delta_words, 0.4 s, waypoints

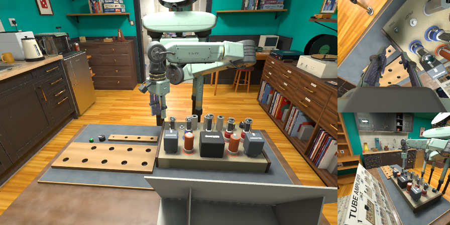R -46 361 662, 1 100 0, 67 0 -74, 39. Base. Camera 514, -1 48 88, 100 2 0

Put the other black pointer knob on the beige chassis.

R left 145 down 30 near 1 cw 2 tipleft 1 B500500500
